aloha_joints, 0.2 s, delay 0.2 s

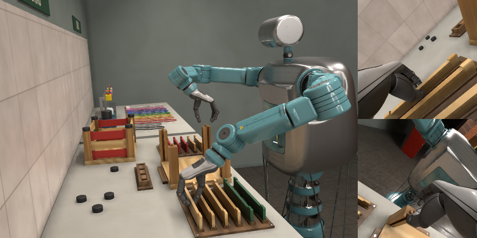R joints 104 31 -90 94 132 -104 -104, 384 -137 1036, -2 0 -100, -99 13 2, 39, tips 15 19 125, 22 73 126, 4 72 126. L joints 105 65 -121 105 42 -38 68, 557 352 892, 11 0 -99, -99 0 -11, 6, tips 15 -36 125, 21 -57 126, 4 -57 126. Torso joints 290. Base. Camera 735 1334 1338, -15 -97 -19, -98 17 -5
[1.841, 1.142, -2.119, 1.828, 0.741, -0.668, 1.193, 0.06, 0.015, -0.036, 0.125, 0.021, -0.057, 0.126, 0.004, -0.057, 0.126, 1.810, 0.542, -1.576, 1.641, 2.299, -1.808, -1.813, 0.40, 0.015, 0.019, 0.125, 0.022, 0.073, 0.126, 0.004, 0.072, 0.126, 0.290, 0.000, 0.000, 0.000]

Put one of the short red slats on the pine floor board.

[1.858, 1.148, -2.119, 1.837, 0.761, -0.677, 1.176, 0.00, 0.016, -0.046, 0.122, 0.021, -0.052, 0.124, 0.004, -0.053, 0.124, 1.831, 0.748, -1.581, 1.726, 2.340, -1.537, -1.440, 0.22, 0.015, 0.026, 0.124, 0.022, 0.063, 0.126, 0.004, 0.065, 0.126, 0.290, 0.000, 0.000, 0.000]
